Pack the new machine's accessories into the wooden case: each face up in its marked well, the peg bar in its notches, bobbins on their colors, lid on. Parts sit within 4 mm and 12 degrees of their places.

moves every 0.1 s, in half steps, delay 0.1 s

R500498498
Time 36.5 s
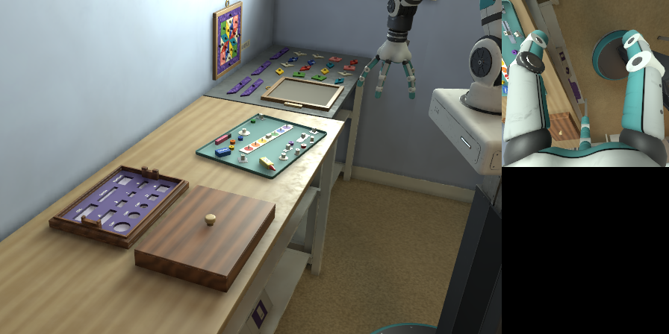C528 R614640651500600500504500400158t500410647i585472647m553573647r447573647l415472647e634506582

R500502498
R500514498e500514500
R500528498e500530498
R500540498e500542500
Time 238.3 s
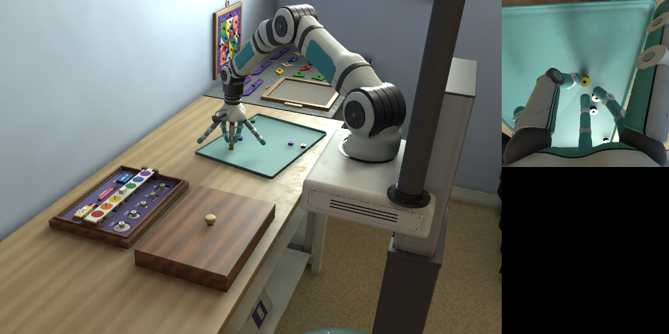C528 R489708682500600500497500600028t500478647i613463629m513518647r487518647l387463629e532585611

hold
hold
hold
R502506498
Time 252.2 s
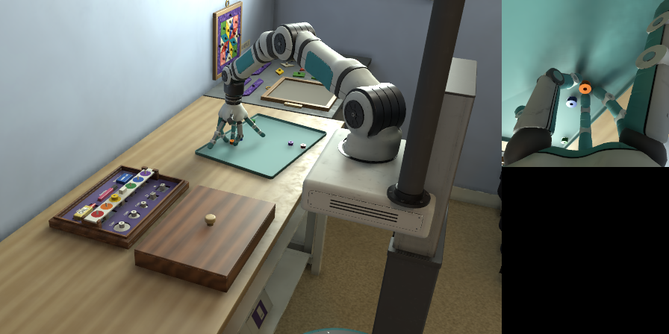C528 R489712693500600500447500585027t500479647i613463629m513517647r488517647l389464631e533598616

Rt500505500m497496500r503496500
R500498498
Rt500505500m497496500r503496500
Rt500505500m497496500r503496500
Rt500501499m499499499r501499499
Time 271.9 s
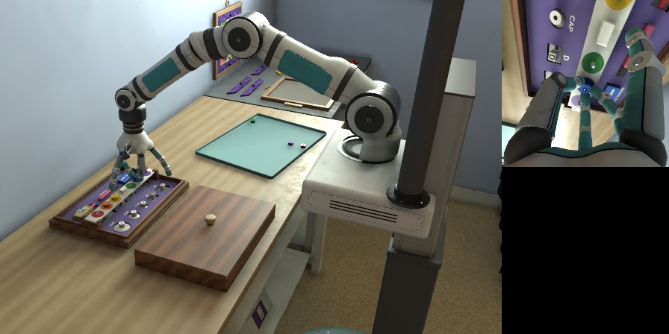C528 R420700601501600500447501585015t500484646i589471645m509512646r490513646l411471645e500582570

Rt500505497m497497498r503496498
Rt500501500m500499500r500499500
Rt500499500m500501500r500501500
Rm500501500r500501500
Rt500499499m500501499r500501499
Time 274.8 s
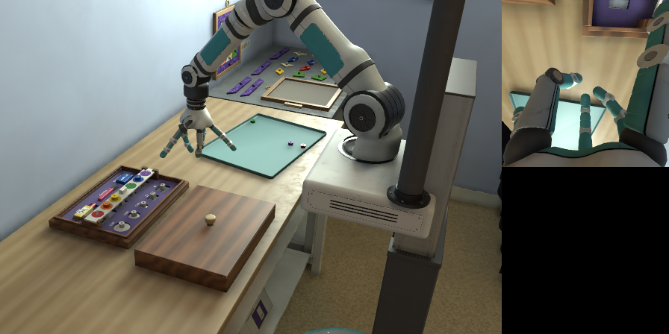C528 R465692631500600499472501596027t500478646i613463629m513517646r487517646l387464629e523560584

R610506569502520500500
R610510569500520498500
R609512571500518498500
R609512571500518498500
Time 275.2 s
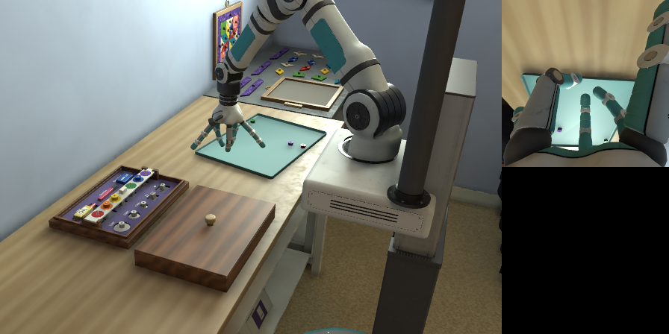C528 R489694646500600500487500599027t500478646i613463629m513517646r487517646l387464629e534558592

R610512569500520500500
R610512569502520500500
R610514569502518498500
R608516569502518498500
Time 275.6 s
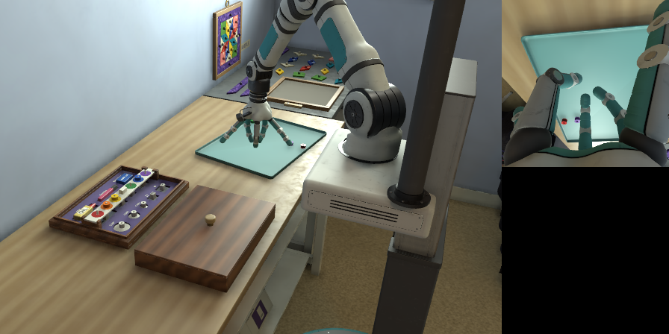C528 R513697662499600499502501600027t500478646i613463629m513517646r487517646l387464629e545559601

R608518567500520498500
R608518567500520500500
R600520564502518500500
R587520554502516498500
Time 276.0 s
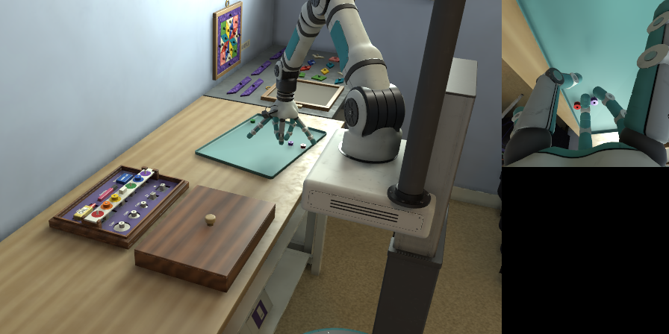C528 R537701678499600499516501599027t500478646i613463629m513517646r487517646l387464629e556565610

R569518542502512498500
R552514531502508498500
R534512519500506500500
R519510511
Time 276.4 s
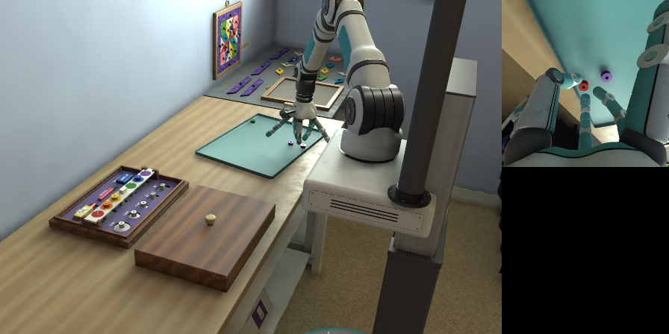C528 R553706688500600500526500597027t500478646i613463629m513517646r487517646l387464629e564572616

R508506503
R502500500502500498500
hold
R500498498
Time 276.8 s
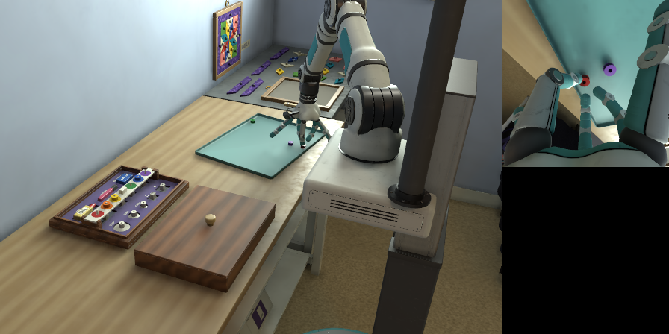C528 R555707690500600500527500596027t500478646i613463629m513517646r487517646l387464629e565574618

hold
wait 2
R499498494
hold
hold
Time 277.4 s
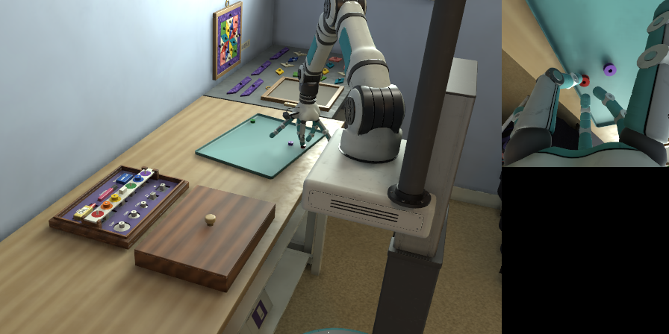C528 R555708690500600500527500596027t500478646i613463629m513517646r487517646l387464629e565573618

hold
R500504498
R503512496
R503516496500502500500
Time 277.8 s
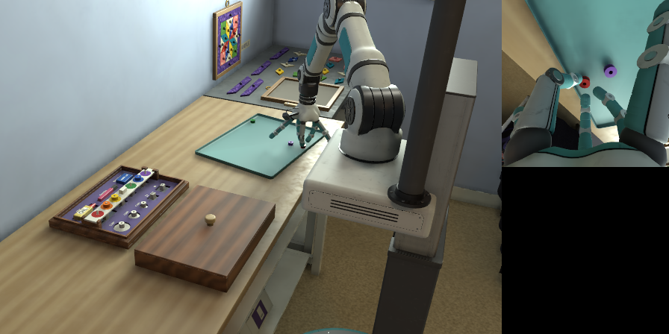C528 R555709690500600500527500596027t500478646i613463629m513517646r487517646l387464629e565574618

R500514498
R500510498
R500506498
hold
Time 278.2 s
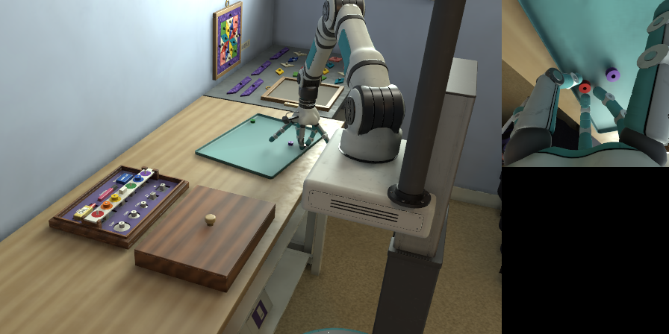C528 R555712689500600500528500596027t500478646i613463629m513517646r487517646l387464629e565576619

hold
Rt500501500m499499500r501499500
Rt500505500m497497500r503496500
hold
Rt500505500m497496500r503496500
Rt500505500m498496500r503496500
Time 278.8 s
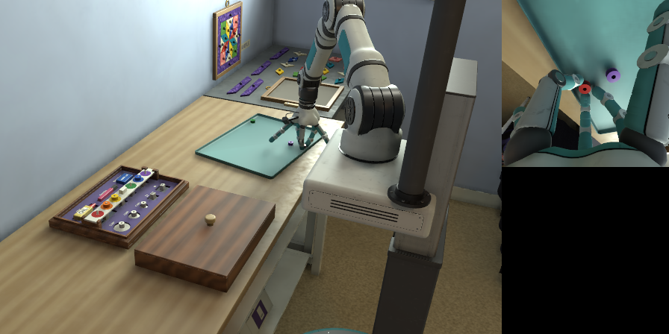C528 R555712690500600500528500596021t500482647i613463629m511515646r489515647l387464629e565576619

Rt500499500m498496500r500499500
Rt500502499m499499499r501498499
Rt500507496i499501501m497496497r503495497l503501503
Rt500512494i495502504m495494496r506493495l506502505
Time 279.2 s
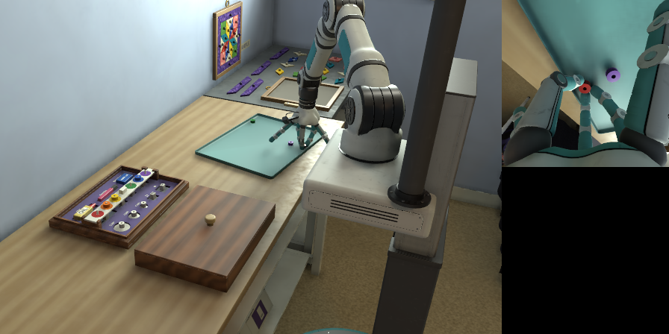C528 R555712690500600500528500596018t500482647i613463629m509513647r490514647l387464629e565576619

Rt500512493i494502505m495493495r506492494l506502505
Rt500511494i494502505l506502505
Ri494502505r506491495l506502505
Rt500510495i494502505l506502505
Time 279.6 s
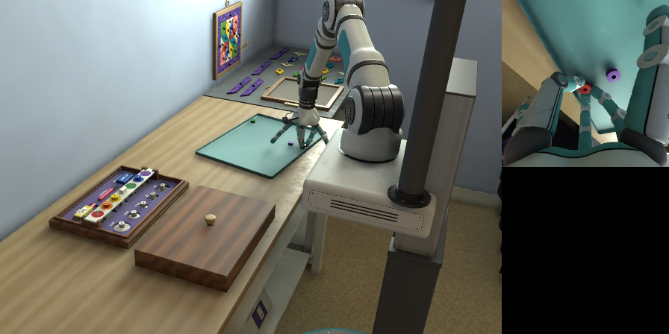C528 R555712689500600500528500596015t500485646i607466634m509513646r491513646l393466634e565576619

Ri494502504l506502504
Ri494502504l506502504
Ri494502504l507502504
R497488494500498500500i493502504l507502504
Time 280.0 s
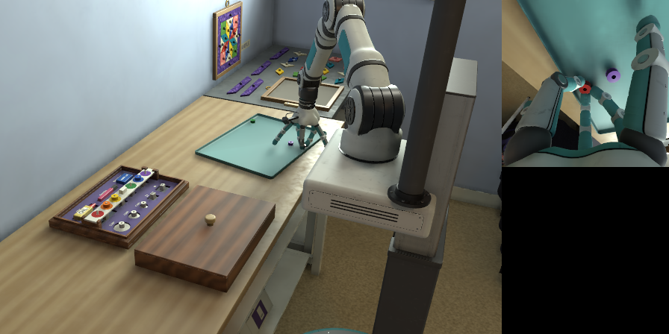C528 R555712690500600500528500596015t500484646i599468640m509513646r491513647l401468640e565576619

R488476486500496500500
R474468472500492500500l505501502
R457464460500488500500i497501501l504501502
R437466443500484500500
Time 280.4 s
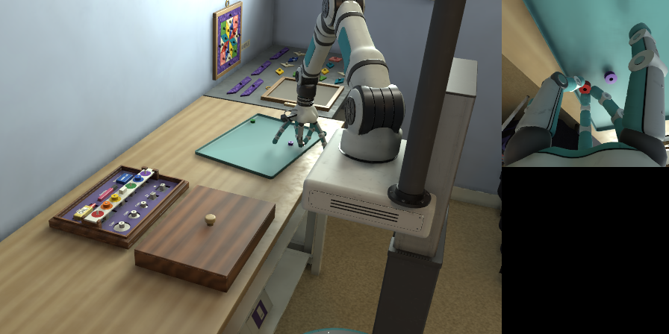C528 R552708687500600500525500597015t500484646i593470644m509513646r491513647l408470644e563572617

R423468429500482500500i497501501l502501501
R414470420500478500500
R408472417500476502500
R407478415500476502500
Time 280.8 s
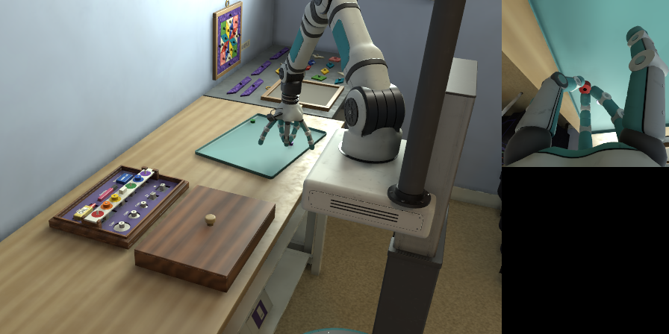C528 R536701672501600501511499599015t500484646i590471645m509513646r491513647l411471645e555562608

R407480415500476500500
R407482415498476500500
R407482415498476502500
R407484413498476502500
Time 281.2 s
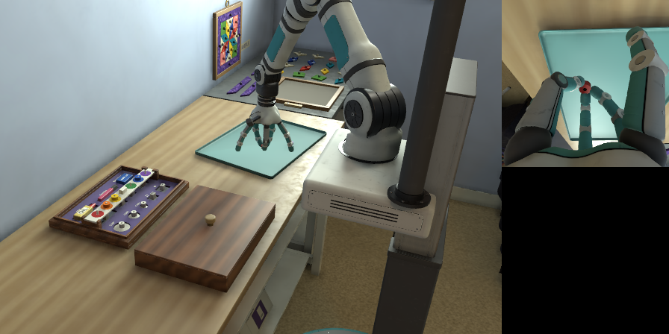C528 R515697654501600501493499600015t500484646i589471645m509513646r491513647l411471645e545555597

R407486415500476500500
R407488415500476500500
R407488415498476502500
R407490415498476502500
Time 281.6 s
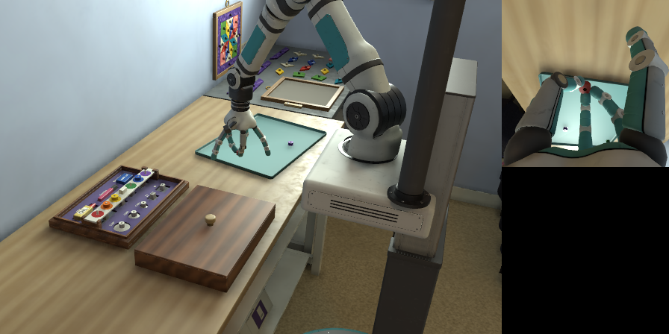C528 R494694635501600501474499597015t500484646i589471645m509513646r491513647l411471645e536552587

R407490415500476502500
R407490415500476502500
R407492415498476502500
R407494415498476500500
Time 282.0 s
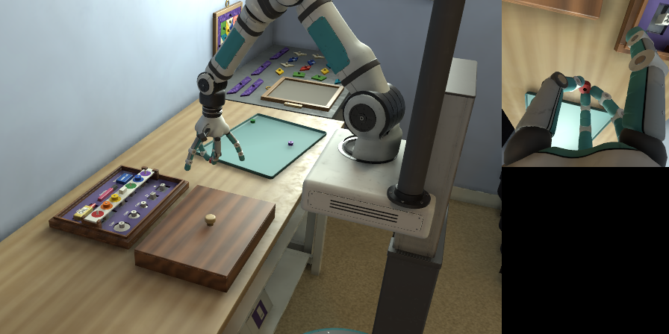C528 R473692616500600501457499590015t500484646i589471645m509513646r491513647l411471645e526552577

R406494417500474500500
R406494417500474502500
R409494415498476502500
R409496415498476502500m495494496r505491494
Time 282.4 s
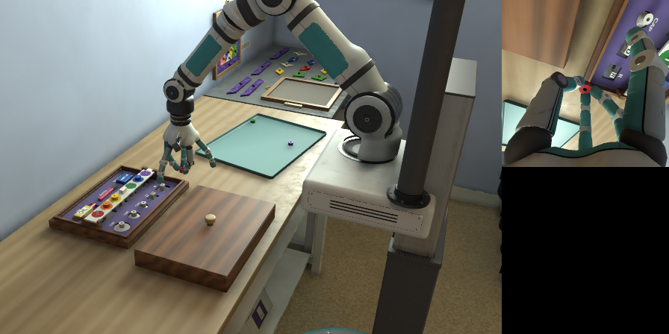C528 R451691597501600501440500580015t500484646i589471645m509513646r491513647l411471645e517556567

R406498417500476502500
R406500417500476502500
R406500417498476502500
R408502417498476502500
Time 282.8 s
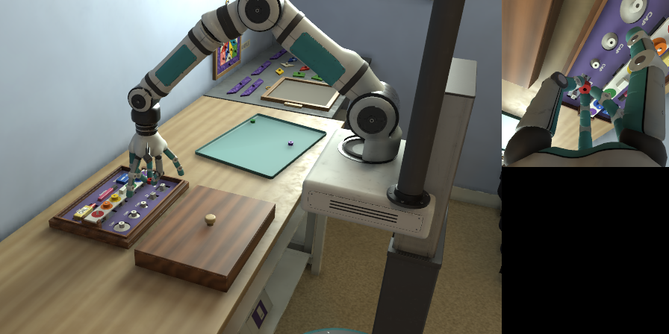C528 R430691578500600501427500568015t500484646i589471645m509513646r490513646l411471645e507564558

R410504419500476502500
R421506427500478502500
R434508439498482502500
R450510455498488502500
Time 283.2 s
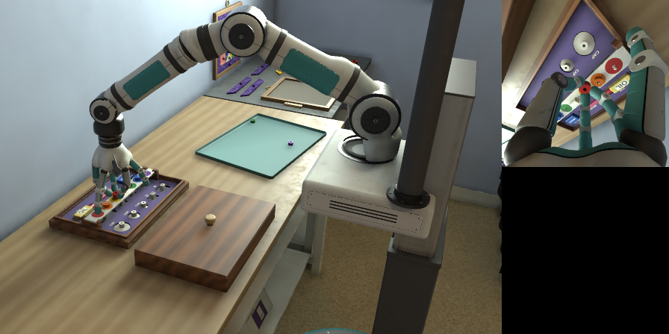C528 R410693560500600501416500554015t500484646i589471645m508513646r490513646l411471645e497577550

R466512469500490502500
R480510481
R493508491500498500500
R498504498
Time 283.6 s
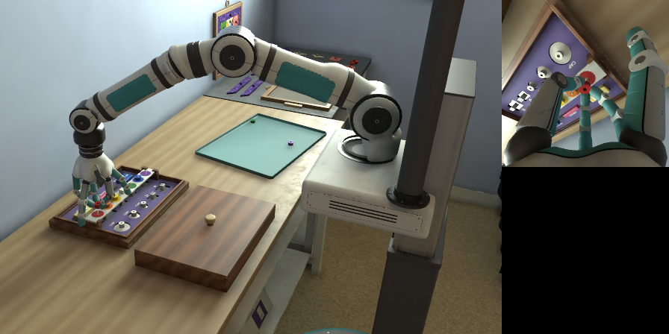C528 R402695553500600500412500547015t500484646i589471645m508513646r490513646l411471645e493586547

hold
R502498502500500502500t500511494m496494497r506491495
hold
hold
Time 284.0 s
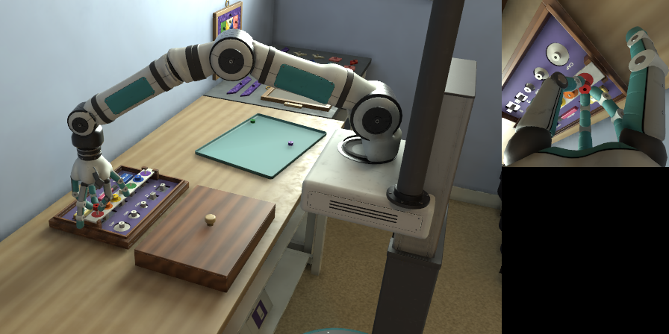C528 R401696552500600500412500547015t500484646i589471645m509513646r490513646l411471645e492587546

R504498501
hold
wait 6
R504496503
R505496505
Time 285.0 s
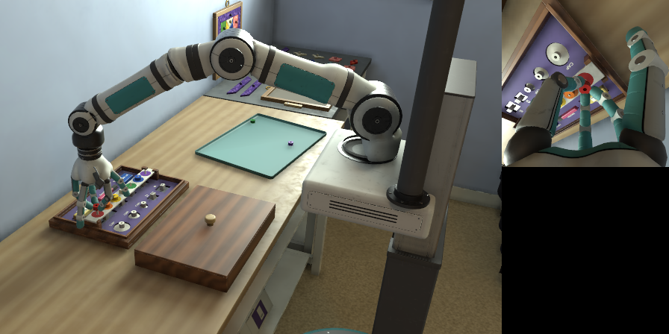C528 R401696552500600500412500547015t500485646i589471645m509513646r490513647l411471645e492587546

hold
R502498500
hold
hold
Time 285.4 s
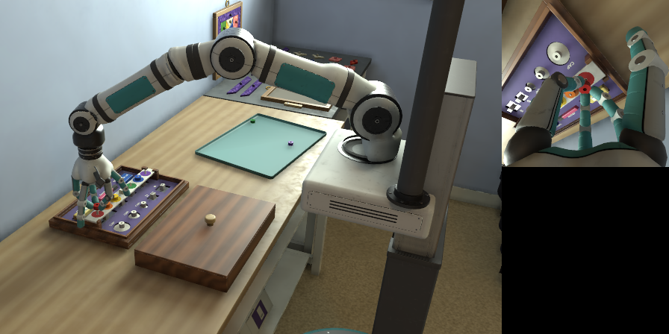C528 R401696552500600500412500547015t500485646i589471645m509513646r490513647l411471645e492587547

R502500500
R500502498502500498500t499510494r507491494
R502508498
R502514498
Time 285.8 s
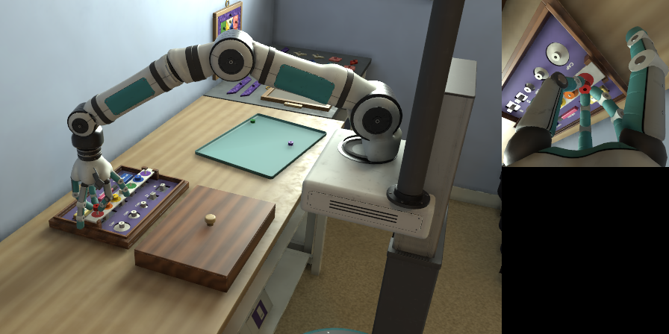C528 R401697552501600501412500547015t500485646i589471645m509513646r491513647l411471645e492588546

R502514502
R502512502
hold
hold
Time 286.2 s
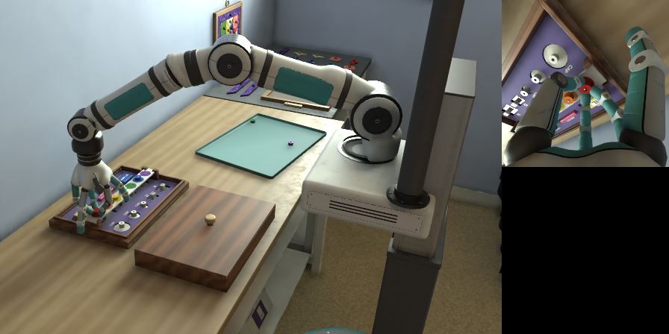C528 R401700552501600501412500547015t500485646i589471645m509513646r491513646l411471645e491590546

hold
R504498501t500506497m497495498r504494497
Rt500502499m499499499r501499499
Rt500499500m500501500r500501500
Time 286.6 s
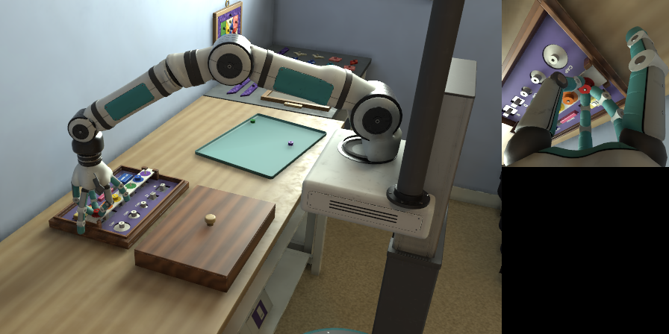C528 R401700552501600501412500547016t500484646i589471645m509513647r491513647l411471645e491590546

Rr500501500
Rt500499500m501501500r500501500
Rr499501500
Rt500497499m502502499r498502499
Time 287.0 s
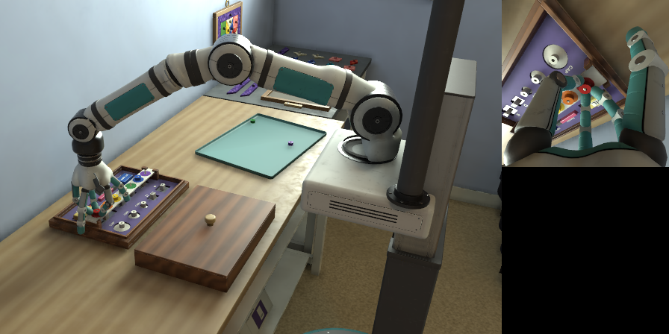C528 R401700552501600501412500547019t500482647i589471645m510514647r490515647l411471645e491590546

hold
Rt500498500i507498497m501502500l493498497
Ri515495492m501501501l485495492
Ri516495490m501501501l482494488
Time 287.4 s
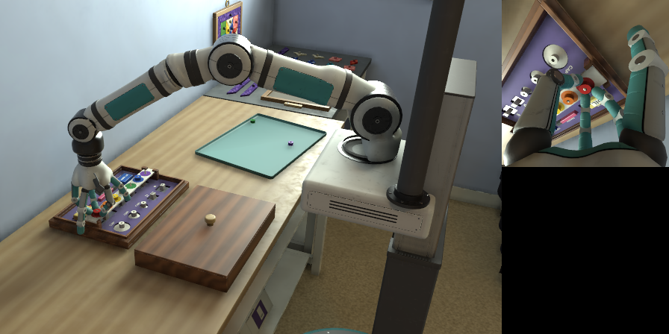C528 R401700552501600501412500547024t500480646i593470643m511516646r488517646l407470644e491590546

Rt500499500i514495490l486495490
Ri508497493
Rl494498495
Ri502499498l497499498
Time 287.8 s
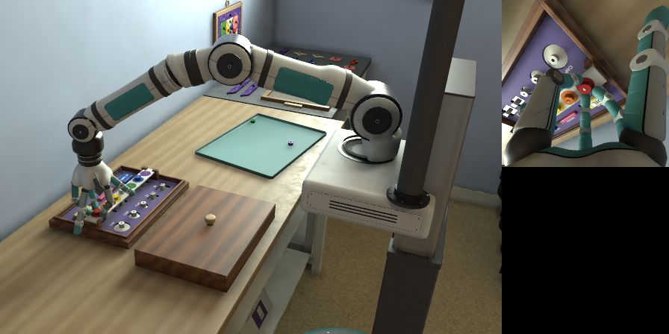C528 R401700552501600501412500547025t500479646i608465634m512517647r488517646l393465634e491590546

R502494500i502499498r500500501l496499496
R502486500l498500498
R505476505l498499498
R518466517500502500500i504499496l498499498
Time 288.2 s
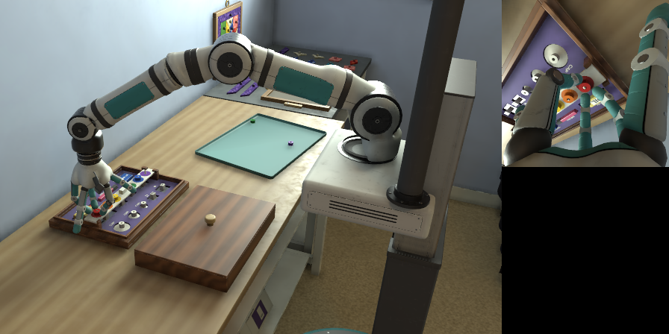C528 R401699552501600501412500547026t500479646i609464633m512517647r488517647l389464631e491590546

R536460533500506500500t500499501m501501500r499501500
R555464554500510500500
R571474570500512500500
R584482582498512500500
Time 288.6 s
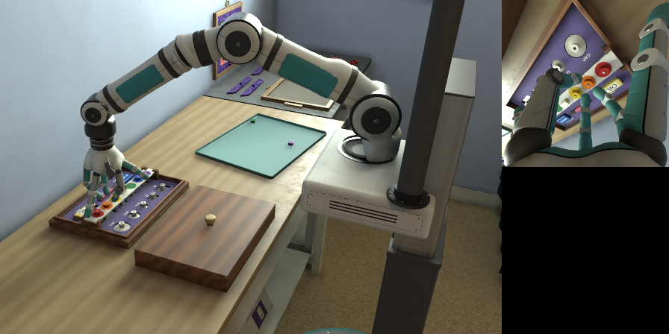C528 R410692561501600501414500552028t500478647i609464633m513518647r487518647l388463629e496579549

R591488589498514500500
R594492594500516500500
R593496591500516500500
R593498591500516498500
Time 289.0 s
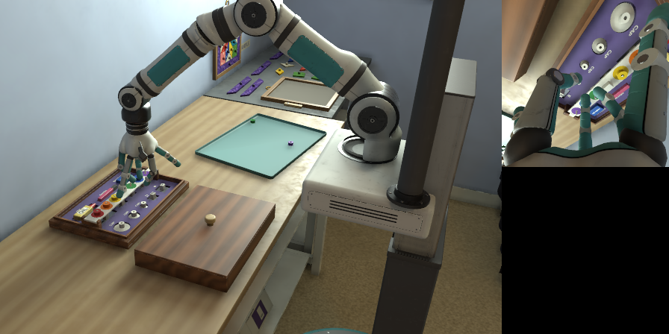C528 R429690581500600501421500561028t500478647i609464633m513518647r487518647l388463629e506565558

R593500591500516498500
R593502591500516500500
R595504592500516500500
R595504592502514498500
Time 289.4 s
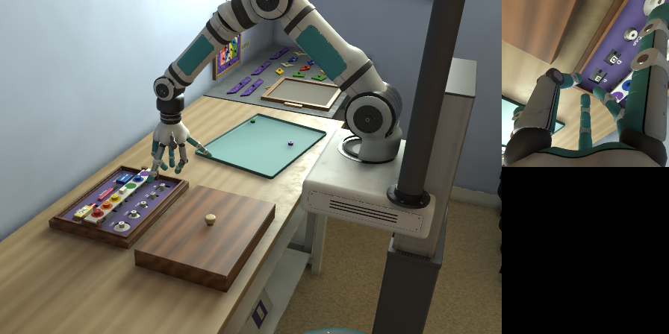C528 R449690601500600500429500570028t500478647i609464633m513518647r487518647l388463629e515558568

R593504591502514498500
R591506589500516500500
R591508591500516500500
R593510591500516498500
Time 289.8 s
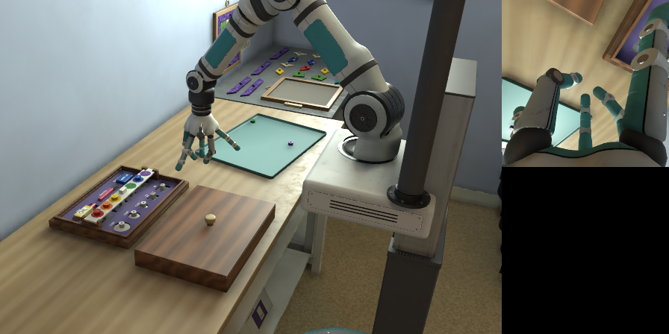C528 R470692621500600500437500578028t500478647i609464633m513518647r487518647l388463629e524555578

R593510591502514498500
R593510589502514500500
R593510589500516500500
R591512589500516500500
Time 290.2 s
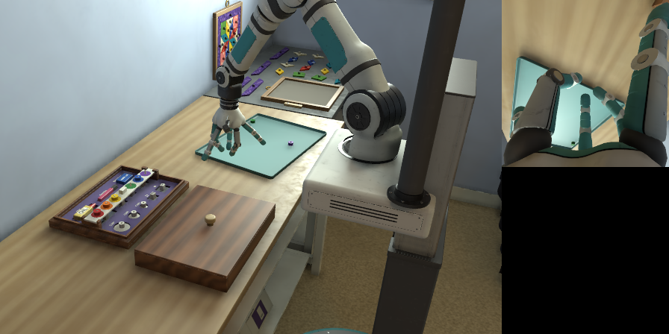C528 R490694641500600500446500584028t500478647i609464633m513518647r487518647l388463629e533555588

R591512589502516498500
R593514589502516498500
R591514589502514500500
R591514589500514500500
